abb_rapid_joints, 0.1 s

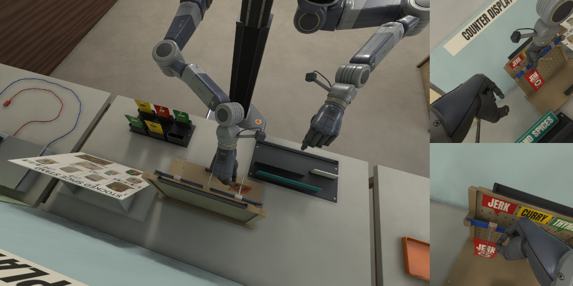R joints -3 79 -82 53 42 -57 82, 674 105 203, 12 33 -93, 98 -18 7, 0, tips 15 41 124, 16 54 125, 6 45 63, -10 43 56, -22 42 50. L joints 86 98 -98 115 62 -21 37, 515 294 296, 40 -10 -91, -88 23 -42, 9, tips 15 -30 124, 15 -64 126, 6 -44 74, -10 -40 66, -22 -39 60. Torso joints 594. Base. Camera 870 99 874, -42 -13 -90, -29 96 0
T_ROB_R: MoveAbsJ [-2.8,78.6,-82.5,52.6,42.2,-57.0,82.0], vmax, fine, tool0;
T_ROB_R: g_MoveTo 0.0;
T_ROB_R: Set_thumb [15.2,40.7,124.0];
T_ROB_R: Set_index [16.4,53.5,125.3];
T_ROB_R: Set_middle [6.3,44.9,62.7];
T_ROB_R: Set_ring [-10.2,43.0,55.9];
T_ROB_R: Set_little [-22.1,42.2,50.4];
T_ROB_L: MoveAbsJ [86.3,98.3,-97.8,114.6,61.6,-21.5,37.0], vmax, fine, tool0;
T_ROB_L: g_MoveTo 8.8;
T_ROB_L: Set_thumb [15.2,-30.0,124.2];
T_ROB_L: Set_index [15.1,-63.7,125.6];
T_ROB_L: Set_middle [6.2,-43.8,74.4];
T_ROB_L: Set_ring [-10.2,-40.4,65.9];
T_ROB_L: Set_little [-21.7,-38.8,59.5];
Set_torso [593.9];
Set_base [0.0,0.0,0.0];

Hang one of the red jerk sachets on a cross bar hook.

T_ROB_R: MoveAbsJ [-4.3,79.0,-82.0,47.8,43.6,-54.5,79.4], vmax, fine, tool0;
T_ROB_R: Set_thumb [16.9,49.7,120.9];
T_ROB_R: Set_index [18.3,45.2,122.2];
T_ROB_R: Set_middle [6.3,44.8,62.5];
T_ROB_R: Set_ring [-10.6,42.5,55.6];
T_ROB_R: Set_little [-21.7,42.1,50.3];
T_ROB_L: MoveAbsJ [86.3,98.4,-97.8,114.7,61.7,-21.4,36.9], vmax, fine, tool0;
T_ROB_L: Set_thumb [15.6,-30.6,124.3];
T_ROB_L: Set_index [15.0,-63.5,125.6];
T_ROB_L: Set_middle [6.1,-43.9,74.6];
T_ROB_L: Set_ring [-10.3,-40.7,65.5];
T_ROB_L: Set_little [-21.5,-38.9,59.6];
Set_base [-0.1,-0.1,0.0];
